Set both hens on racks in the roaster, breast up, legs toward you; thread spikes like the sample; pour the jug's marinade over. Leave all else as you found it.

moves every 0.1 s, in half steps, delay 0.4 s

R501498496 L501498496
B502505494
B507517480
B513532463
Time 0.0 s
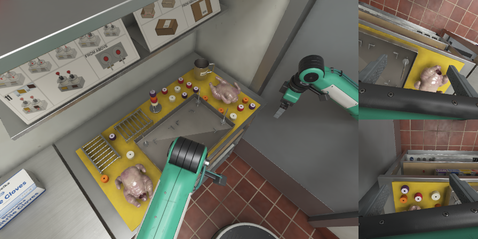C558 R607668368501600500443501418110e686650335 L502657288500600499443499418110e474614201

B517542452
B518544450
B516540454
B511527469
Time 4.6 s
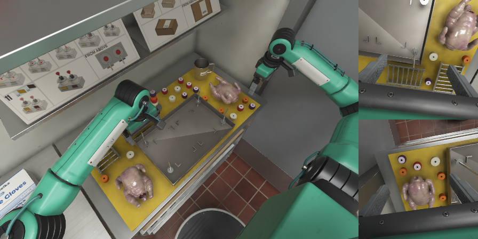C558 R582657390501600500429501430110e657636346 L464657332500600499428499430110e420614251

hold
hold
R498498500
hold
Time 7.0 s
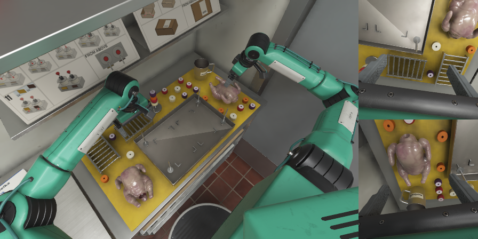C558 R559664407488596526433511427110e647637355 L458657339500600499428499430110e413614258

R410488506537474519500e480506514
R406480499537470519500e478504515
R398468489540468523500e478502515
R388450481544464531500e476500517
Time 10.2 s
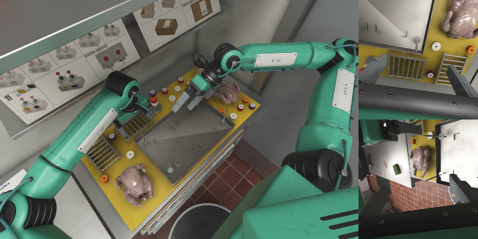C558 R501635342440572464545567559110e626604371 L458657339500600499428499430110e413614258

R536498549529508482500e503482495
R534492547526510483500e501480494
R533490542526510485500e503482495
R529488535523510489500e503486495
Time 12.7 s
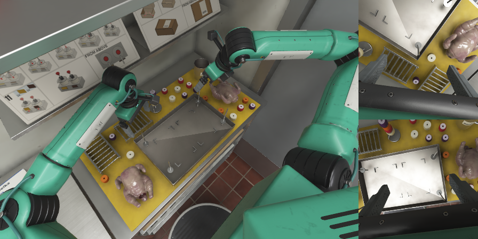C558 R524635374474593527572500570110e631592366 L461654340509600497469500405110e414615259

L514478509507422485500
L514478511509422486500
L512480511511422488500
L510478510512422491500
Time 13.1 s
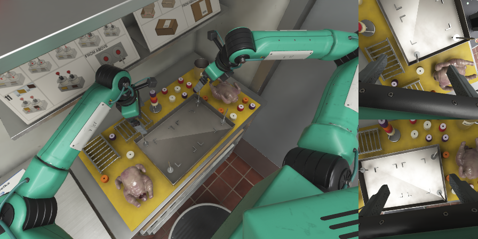C558 R524635374474593527572500570110e631592366 L464650342520598505526500403110e413615258

L508478510514422491500
L506478512514422493500
L506480512515422495500
L506478510515422497500
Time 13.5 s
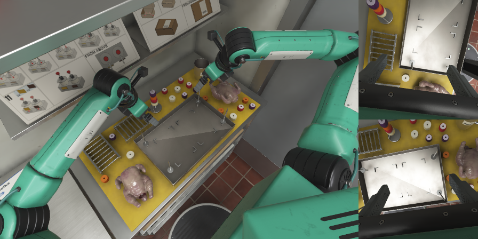C558 R524635374474593527572500570110e631592366 L467645345521595524574500433110e410615254

L505478507516422500500
L503478505516422502500
L501478504516422504500
L502478502513426507500
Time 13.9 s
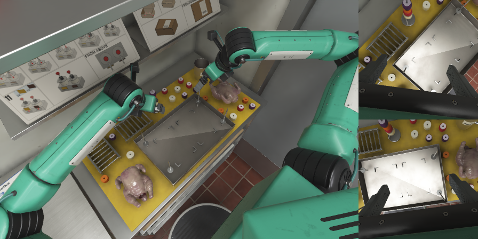C558 R524635374474593527572500570110e631592366 L468641348506590543599501485110e410611253

L502482500511438507500
L502488498507456506500
L501492496503476503500
hold
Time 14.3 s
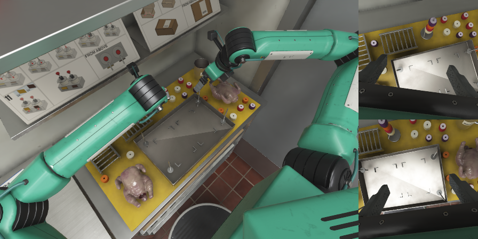C558 R524635374474593527572500570110e631592366 L469637350478585549591500541110e415604259

hold
hold
hold
hold
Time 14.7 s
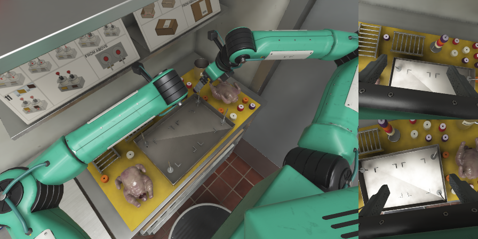C558 R524635374474593527572500570110e631592366 L470634351459581542572500569110e423600266

L501498496
L499498494
hold
hold
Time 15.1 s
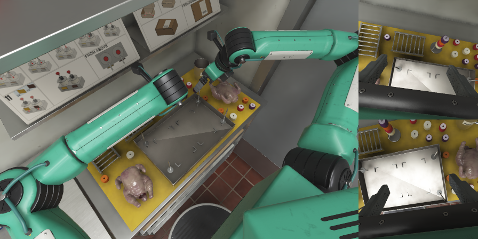C558 R524635374474593527572500570110e631592366 L469634351459581542572500570110e423600266

hold
R485508494 L491510484498508500500
R465522492500500500497 L481524467498518498497
R439538488 L464542449497530495500
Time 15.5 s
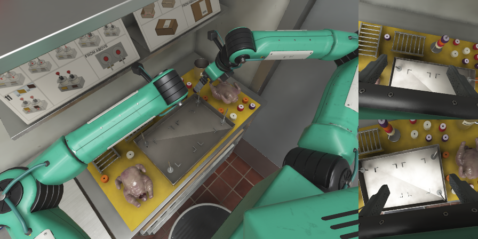C558 R524635374474593527572500570110e631592366 L469634351459581542572500569110e422600266

R421550486500500498491 L451556436495538495492
R413556486 L446564432493544496500
R415558487500502500491e398472524 L447566435493546496490
R417558487 L448568439493546496500
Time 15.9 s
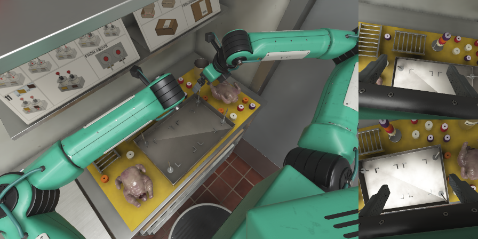C558 R521637373474593527572500570107e627590368 L468637348462581544576500565107e418602263

R417556487500500500490 L445568444492546498491
R417558487 L437568453492548498500
R415558487 L431570460490550498500
R415558487500500500500 L427572471490550500500
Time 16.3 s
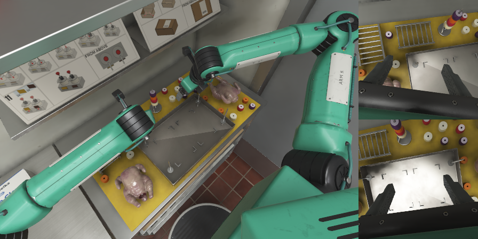C558 R503650371475593526572500569089e607584374 L456650335479585549592500538089e403612242

R415560487e393520502 L424572481491550502500
R416560489500500500500e396522497 L424570491491548502500
R418560490e399532493 L422568499493548503497
R418560490500500500500e400534488 L422566509493548503497
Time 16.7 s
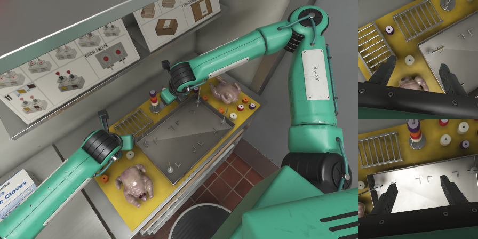C558 R485662369475593526572500569079e585584377 L443665325498588548600500504080e395622220

R420558490 L421564515493546505500
R420558490 L422562519492544506500
R425554489500500500500 L426560520494542507500
R441544491 L440546519497534505500
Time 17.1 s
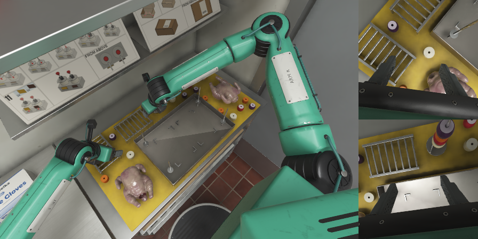C558 R466676367476594525572500569079e562589377 L426681323514591540595500468077e393628212

R458528495 L460532513497524503500
R480512498500500502500 L483514504
L498502502500504502500
R504496499 L502496498
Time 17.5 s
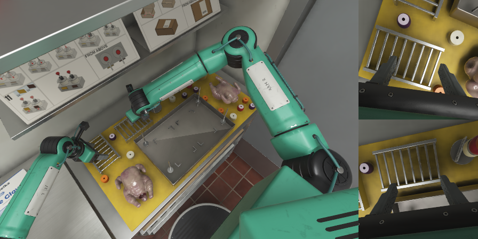C558 R448689364477594525572499569079e543598373 L409695327522593528579499439077e395634218

hold
hold
hold
R504500501 L502498500
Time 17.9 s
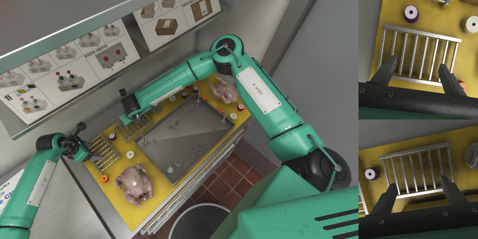C558 R442694364477594524572500569079e537601371 L403700329524594524572499431077e397636223

R503500503 L502496502
hold
hold
hold
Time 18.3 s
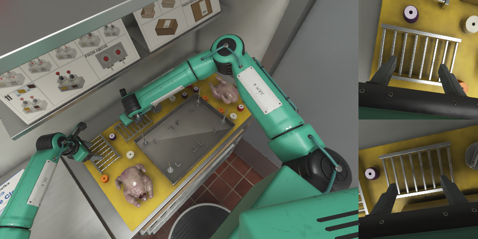C558 R442694364477594525572500569079e538601371 L403700329524594524572499431077e397636223

R497520503500498500500
R490542508
R487558511500498500500
R485560511e476542490
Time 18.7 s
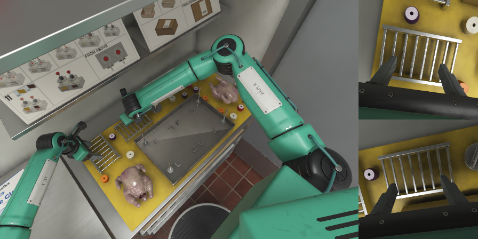C558 R443694364477594525572500569079e538602372 L403700329524594524572499431077e397636223

R490550510e479536491
R492532506502498502483e483524492
R497518503e489514493
R502506500500500500500e495512497 Le502502509
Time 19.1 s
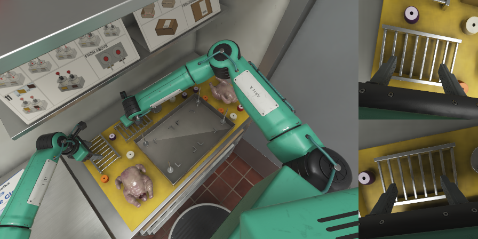C558 R440702366477594524571500570079e535607371 L403700329524594524572499431077e397636223

hold
hold
hold
hold
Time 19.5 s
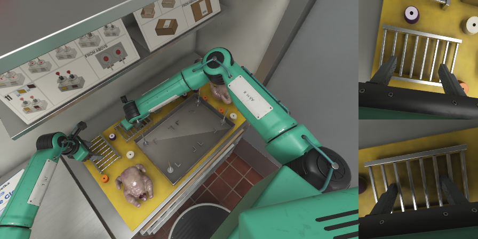C558 R438710368476594524571500571079e532612370 L403700329524594524572499431077e397636223

hold
hold
R502480498
R503456497500504500500
R505422495502512502500
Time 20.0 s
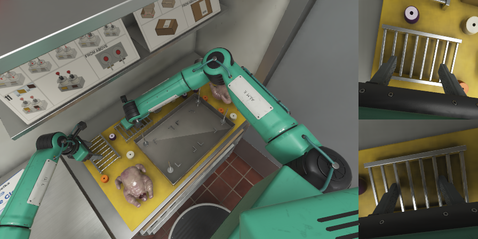C558 R438710368476594524571500571072e532612370 L403700329524594524572499431077e397635223

R517404489503522503500
R546410486502538502500
R577430485500550500500e533446508
R599458488498552500500e542458512
R609478488496554499500e550472515
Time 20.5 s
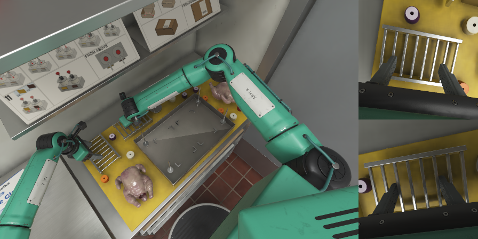C558 R439702368477594525574500568072e534607370 L403700329524594524572499431077e397635223

R615494491495554497500e553486518
R618502496497554497500e555492519
R616508504498552500500e561500520
R617512510502552498500e560502518
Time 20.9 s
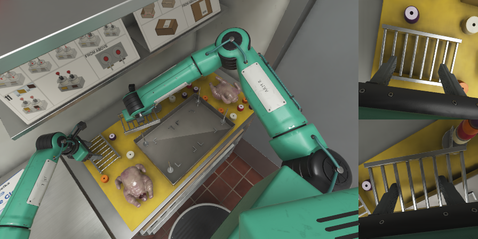C558 R452687365485594532591501541072e542595372 L403700329524594524572499431077e397635223

R614518514507552497500e554512516
R611522515513552497500e557538521 L502498498
R614530512513554495500e557550521
R613534507512554494500e558560517
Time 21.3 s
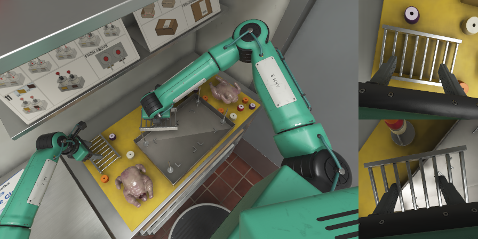C558 R476687364499594533600501503072e555592376 L403700329524594524572499431077e397635223

R606538510502554498500e571556514
R597538514493552505500e592556511
R576530517490542508500e591554504
R554524514490530506500e567538501
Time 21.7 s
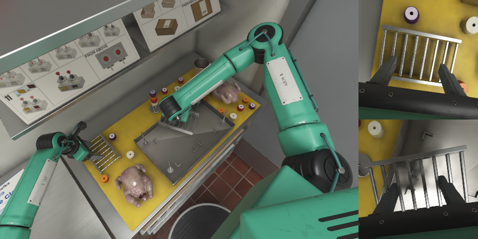C558 R500692367514592537593500465072e568598380 L403700329524594524572499431077e397635223

R527510506495516503500
hold
hold
hold
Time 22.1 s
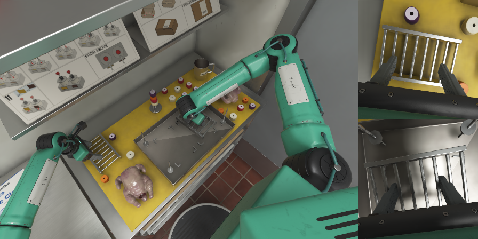C558 R520700370524593528575500433072e587610382 L404700329524594524572500431077e397636223

hold
hold
hold
R499496496
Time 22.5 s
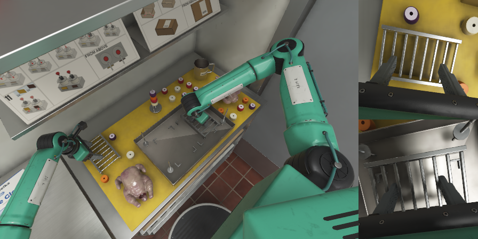C558 R523702371525594524570500428072e591612382 L403700329524594524572499431077e397635223

hold
hold
hold
R488506483
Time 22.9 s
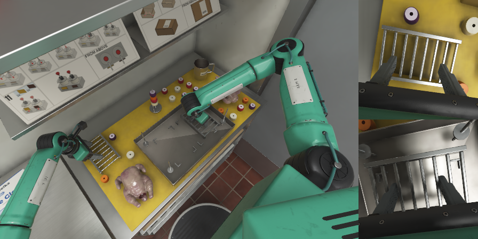C558 R523702371525594524570500428072e591612382 L404700329524594524572499431077e397635223

R476516470500498500500
R479524475
R490524490
R498514498
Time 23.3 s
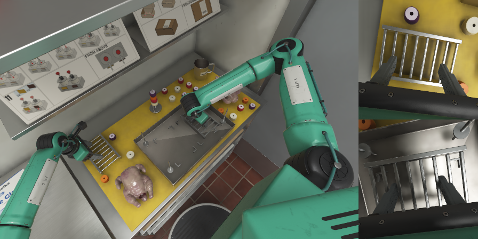C558 R523702371525594524570500428072e591612382 L403700329524594524572499431077e397635223

hold
hold
hold
hold
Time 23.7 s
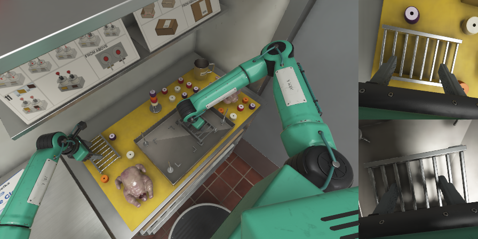C558 R519707367525594524570500429072e585615383 L403700329524594524572499431077e397635223

hold
R502498498500500500510
R503498497500500500505
hold
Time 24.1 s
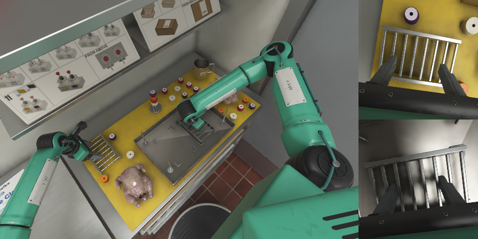C558 R519708367525594524570500429072e585615383 L404700329524594524572500431077e397635223

hold
hold
hold
R495478493 L504512499
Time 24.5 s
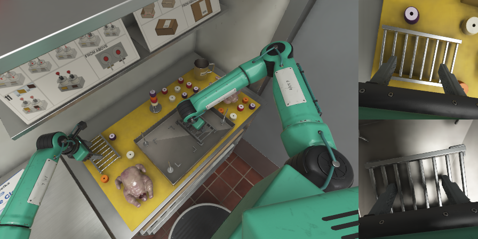C558 R519708367525594524570500429078e585615383 L403700329524594524572499431077e397635223

R491458494500498502500 L508528500502500500500
R490448516501488506500e517474498 L510538502
R496448546500476508505e540468497 L509536504e509518516
R502446574499464512500e565472492 L509530506e510514519
R504446591498456516512 L509520506500500502485
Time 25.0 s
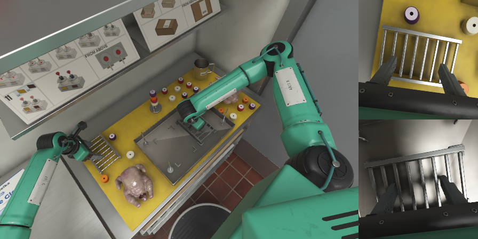C558 R519706367525594524570499429077e585615383 L404701329524594524572499431077e397635224

R511454595498452516500 L508516502
R515454598496448518510 L504504501
R521460597494444517500
R530464593492442517508
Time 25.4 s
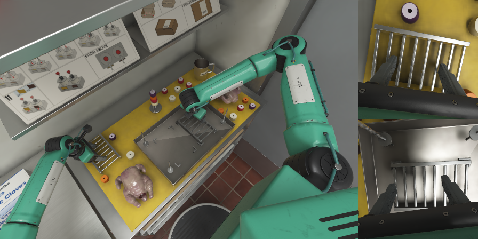C558 R517695376514595527581504442082e594608382 L405708331524594525572500431077e399639225

R544470588490440518500e577508470
R556478578490438518500e564508472
R570488569488436516500
R581494558487434513500
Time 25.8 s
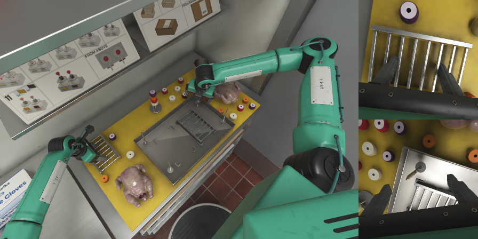C558 R520686396493597525596514475102e614608377 L406710331524594524572500431072e399640226

R590502547485436511500
R594512538484440509500
R597522532484442507500
R593526525487448505500
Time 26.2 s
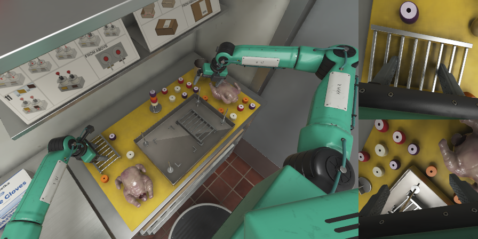C558 R532682414473596509595525517110e630610370 L406710331524594524572500431072e399640226

R574526517489458504500
R551522510493470503500
R526512504
R508502500500496500500
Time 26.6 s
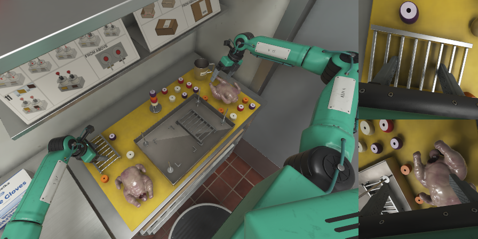C558 R552684423468593483577536552110e634613367 L406710331523594524572500430072e399640226

hold
hold
hold
hold
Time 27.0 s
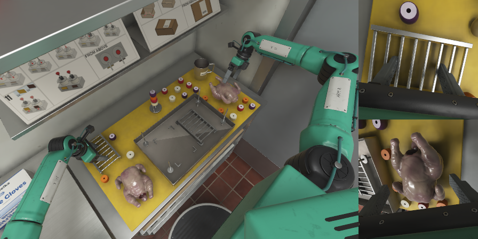C558 R564689426471591471563541565110e633615368 L406710331523594524572500430072e399640226

R498498498
R497498497
hold
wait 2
L505484497
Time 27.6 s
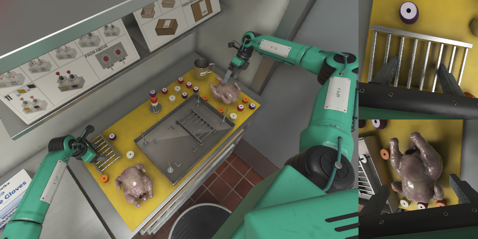C558 R564689427471591471563541566110e632615369 L406710331523594524572500430072e399640226

L510462494
L524432483
L542412467
L554406459502502500500
R501496496500500498500 L559414458
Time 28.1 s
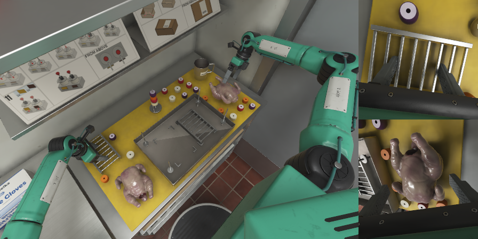C558 R563689427471591471563541566110e632615369 L406710331523594524572500431072e399639226

L565420457
L571424457
L578432456
L582436457500502498500
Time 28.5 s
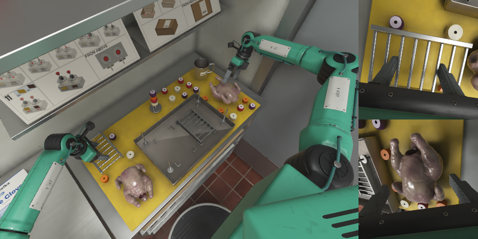C558 R563689426471591471563541566110e633615368 L414694326523594525572501430072e396632219

L588440463
L593446472e501474515
L598454483e505472534
L601458496498502500500
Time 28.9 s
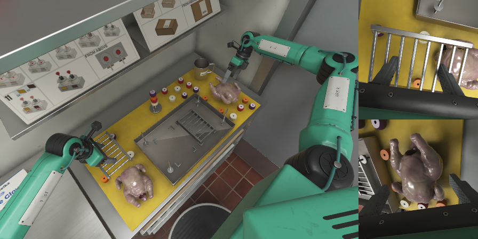C558 R563689427472591471564541566110e632615369 L429678317523594525572501430072e393626213

L602464513
L596466530
L590470545
L586474556
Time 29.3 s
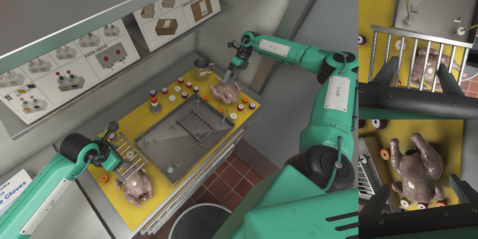C558 R563689427472591471564541566110e632615369 L448667312523594525571501430072e393620215

L581482566502502498500
L576494573
L567514575e553502590
L560534571
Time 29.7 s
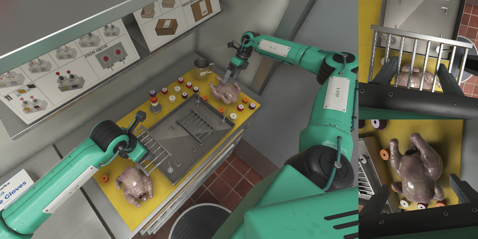C558 R563689427472591471564541566110e632615369 L469661318524594524571500430072e398616232

L550558561
L536578547
L523594532
L512600519
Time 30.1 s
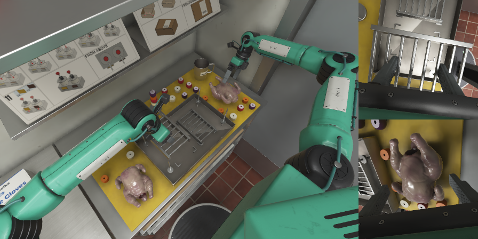C558 R563689427472591471564541566110e632615369 L485661333524594524570500429072e409615252

L505604507500500500500
L500600500
L498580498
L499556496
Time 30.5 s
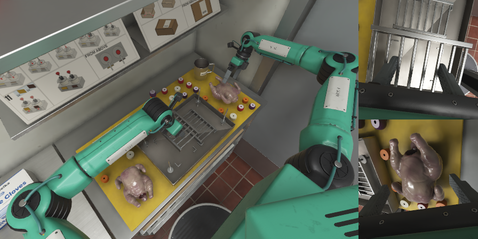C558 R563689427472591471564541566110e632615369 L495676345524594524570500429072e418623263

L497526495
hold
L499496496
hold
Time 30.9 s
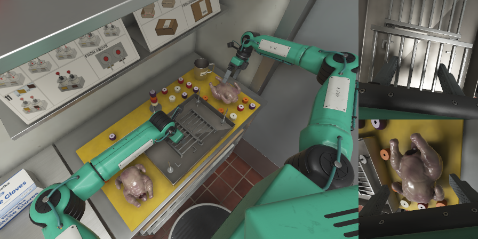C558 R563689427472591471564541566110e632615369 L496697346524594524570500429072e421635264

hold
hold
L499496496
L499496494
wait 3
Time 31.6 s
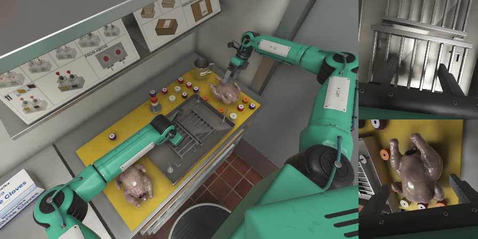C558 R563689427472591471564541566110e632615369 L495701346524594524570500429072e421637263

L488510483
L476522470500502500500
L480530473
L491526488
L501516496
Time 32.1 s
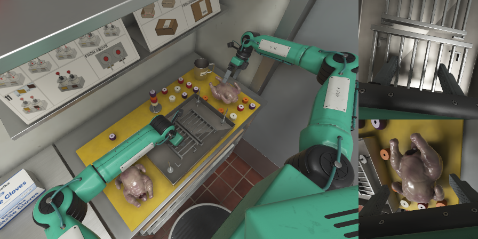C558 R563689427472591471564541566110e632615369 L495701346524594524570500429072e421637263

hold
hold
hold
L499498496502500500510
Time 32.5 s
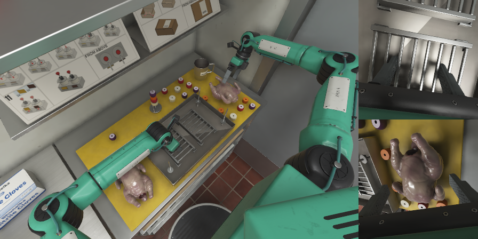C558 R563689426472591471564540566110e632615369 L491707342524594524570500428072e418640259

L499498496502500500505
hold
hold
hold
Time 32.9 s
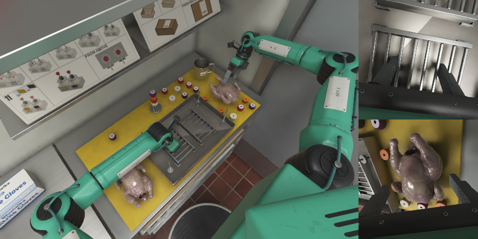C558 R563689427472591471564541566110e632615369 L492708342524594524569500428072e418640259

L500498498
hold
hold
hold
R496516491 L494478490
